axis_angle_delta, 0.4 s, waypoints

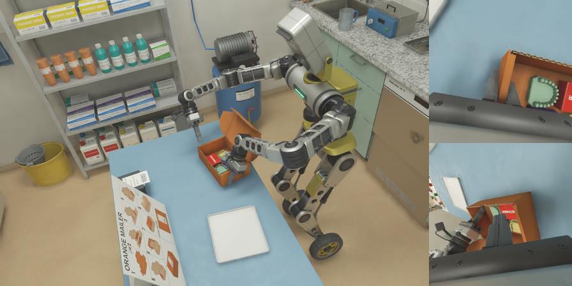R 567 -100 122, -3 65 -76, 5 -76 -65, 0. L 509 110 25, 44 8 -89, 20 -98 0, 9. Base. Camera 758 1111 1165, -16 -73 -66, -95 30 -11

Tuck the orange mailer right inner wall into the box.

right position: 0.2 -0.6 -0.5; rotation: 0.31 0.30 -0.90 1.5; gripper: 0.5
left position: 2.1 0.0 -0.4; rotation: -0.02 -0.21 -0.98 5.5; gripper: 0.7
base: 0.0 0.0 0.0
